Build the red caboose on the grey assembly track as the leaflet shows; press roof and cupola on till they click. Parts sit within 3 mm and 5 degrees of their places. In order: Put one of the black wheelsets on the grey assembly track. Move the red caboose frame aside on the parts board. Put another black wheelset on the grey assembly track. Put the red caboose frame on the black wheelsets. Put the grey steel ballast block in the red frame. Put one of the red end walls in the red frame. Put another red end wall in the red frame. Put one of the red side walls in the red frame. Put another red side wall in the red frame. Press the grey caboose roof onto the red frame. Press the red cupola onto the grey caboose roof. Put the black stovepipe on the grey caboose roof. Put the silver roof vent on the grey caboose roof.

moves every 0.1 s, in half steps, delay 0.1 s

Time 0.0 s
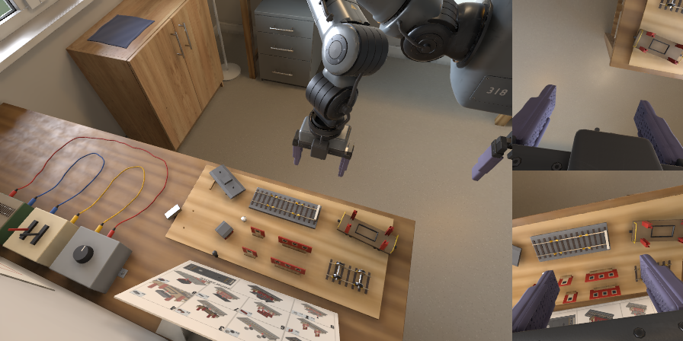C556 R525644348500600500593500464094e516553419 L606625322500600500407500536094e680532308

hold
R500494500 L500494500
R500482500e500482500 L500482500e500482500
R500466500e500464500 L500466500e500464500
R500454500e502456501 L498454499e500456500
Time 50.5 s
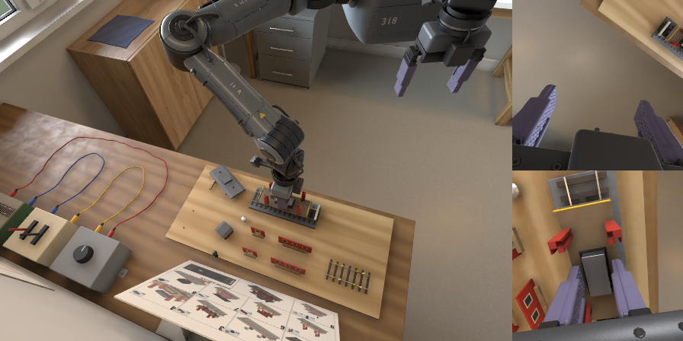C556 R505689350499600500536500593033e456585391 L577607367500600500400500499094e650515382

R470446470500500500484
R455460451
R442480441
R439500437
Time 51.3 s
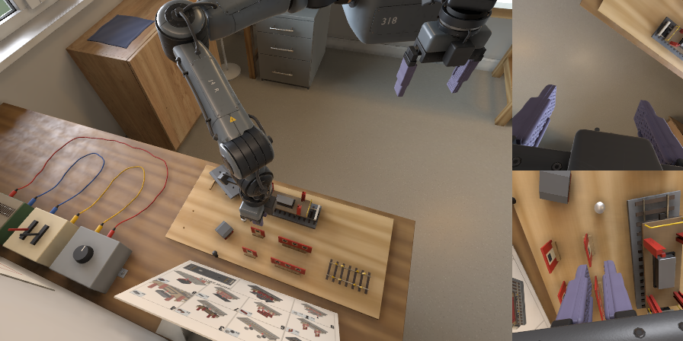C556 R487681331500600501536499593017e457581390 L577607367500600500400500499094e650515382

R495516496
R498508499
hold
hold
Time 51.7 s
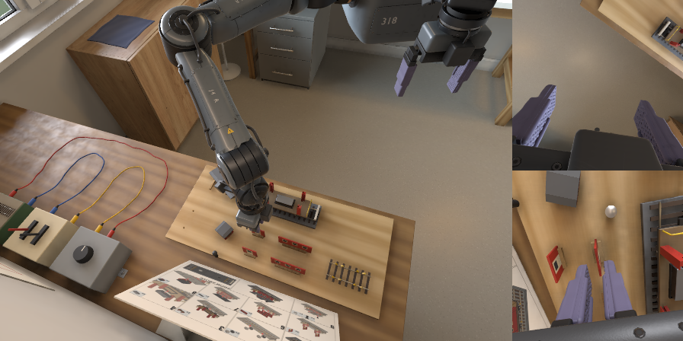C556 R485685329500600500536500593017e458583388 L577607367500600500400500499094e650515382

hold
R500520500
R500542500498502499500
R501546503
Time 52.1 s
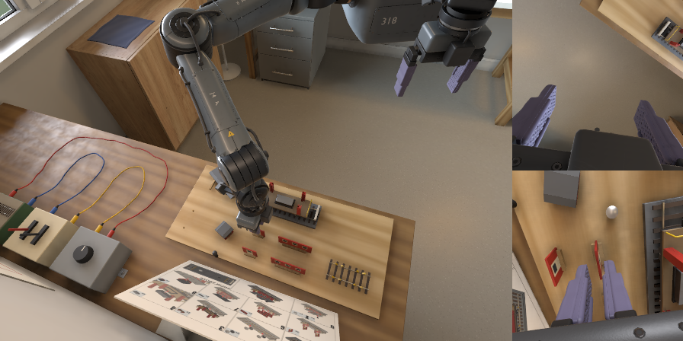C556 R485689329500600500536500593017e458583388 L577607367500600500400500499094e650515382

R500538500e508512488
R501522498e506504492
R500506500
hold
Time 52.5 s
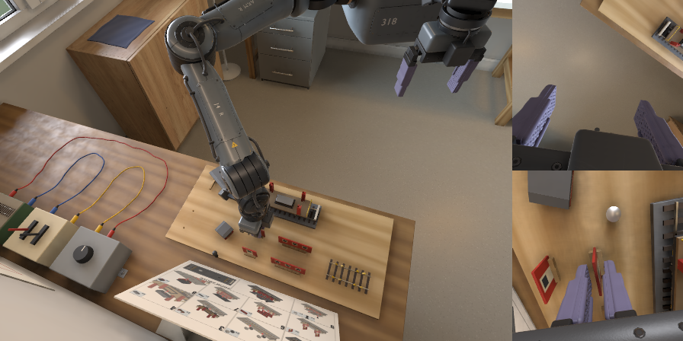C556 R485695329500600500536500593017e460586386 L577607367500600500400500499094e650515382

R500500500500500500483
R500500500
hold
hold
hold
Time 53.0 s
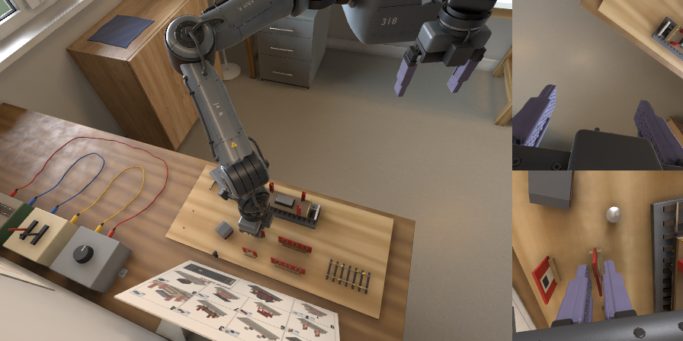C556 R485695330500600500537500593013e460586386 L577607367500600500400500499094e650515382

hold
hold
hold
R502476501
R504452502500496500500
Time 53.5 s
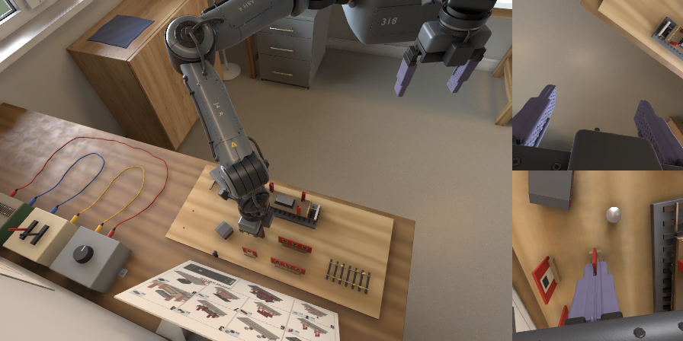C556 R485695330500600500537500593002e459586386 L577607367500600500400500499094e650515382

R508442506500484500500
R519442511500472500500
R523452511502468501500
R526464510502466501500
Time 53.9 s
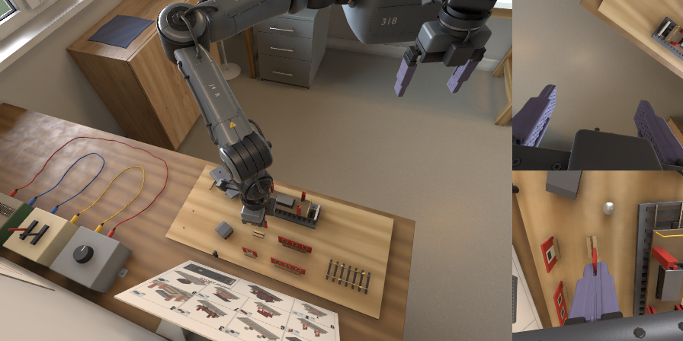C556 R488682331500600499522501597002e457582390 L577607367500600500400500499094e650515382

R525472512501464498500
R524478514500464500500e499484502
R525480512500466500500
R526482510500466500500
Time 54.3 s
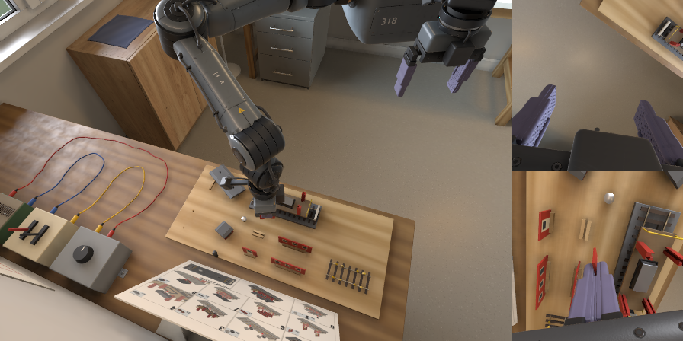C556 R493676334500600499495501600002e457578390 L577607367500600500400500499094e650515382

R524484514500466500500
R524486514500466500500
R525486512501466498500
R525486512503464499500
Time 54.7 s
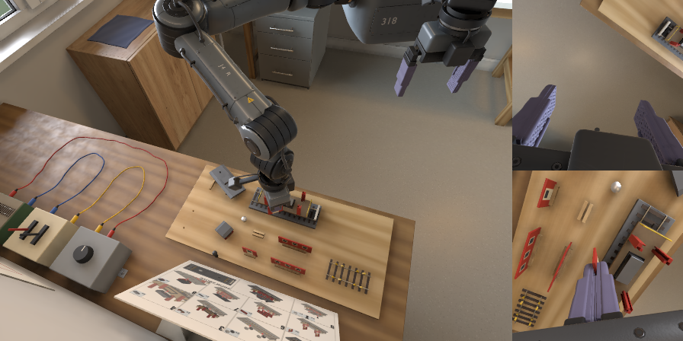C556 R499673337500600499469501595002e457577390 L577607367500600500400500499094e650515382

R525488512502464501500
R525490512500466500500
R524492514500466500500e505492494
R523494513500466500500e505490494
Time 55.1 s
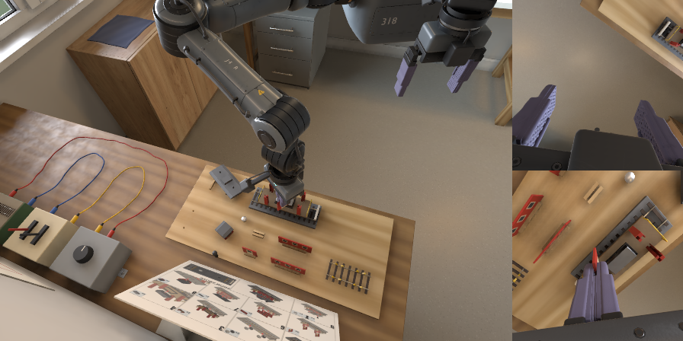C556 R505670340500600500444500583002e458576389 L577607367500600500400500499094e650515382

R525494512500464500500e506490492
R525494512500464500500
R525496512500466500500
R525498512500466500500
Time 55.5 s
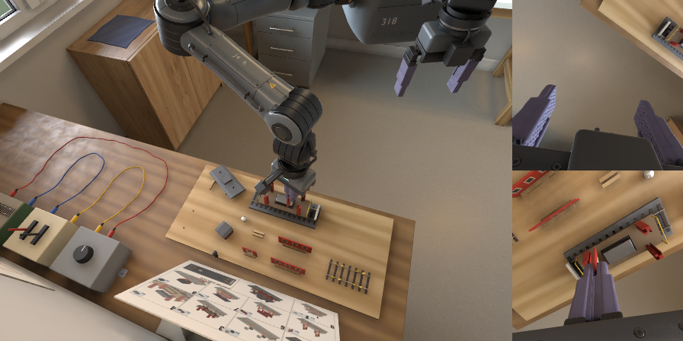C556 R510669342500600500424500564002e459574387 L577607367500600500400500499094e650515382

R524500514500466500500
R523504513501468498500
R520512510501472498500
R514516507500480500500
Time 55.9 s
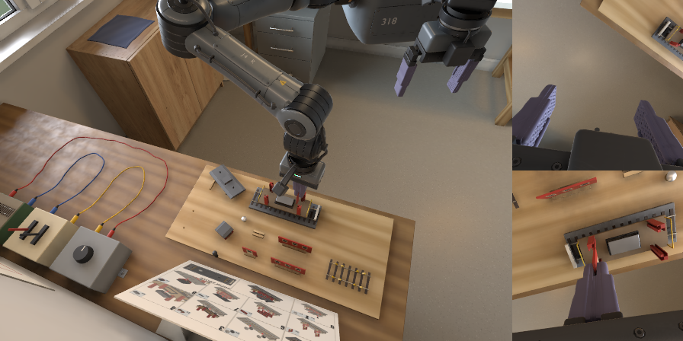C556 R515669345500600500410500543002e460574385 L577607367500600500400500499094e650515382

R507512503500490500500
R502504501
hold
hold
hold
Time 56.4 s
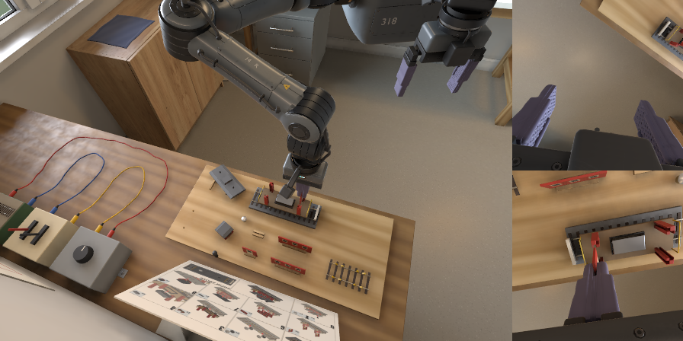C556 R517671346500600500407500537002e461574384 L577607367500600500400500499094e650515382

R500506500
R500514500
R502518501
R502514501
R500508500
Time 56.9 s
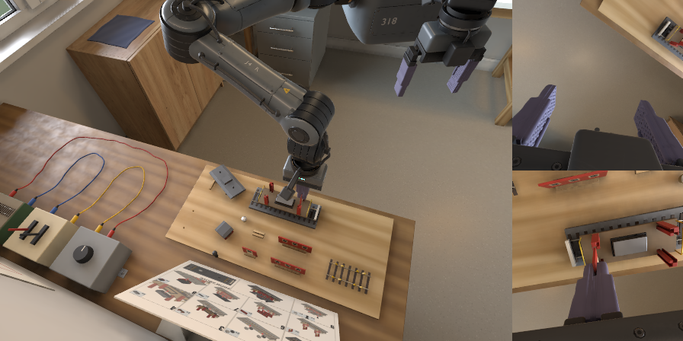C556 R517674346500600500407500537002e462576383 L577607367500600500400500499094e650515382

hold
R500500500498500499500
hold
hold
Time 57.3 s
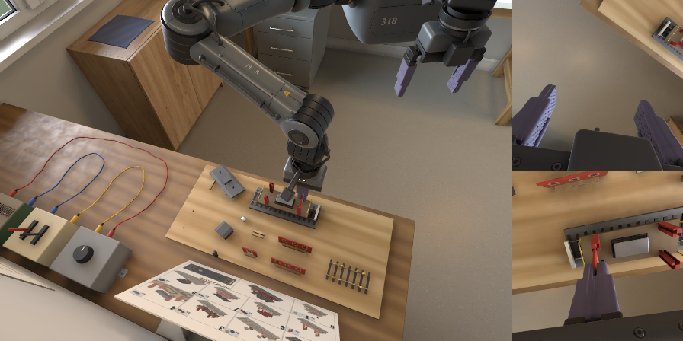C556 R517675346500600500407500537002e462576383 L577607367500600500400500499094e650515382

R501520498
R500540500
R500546500e513514486
R500540500500500500510
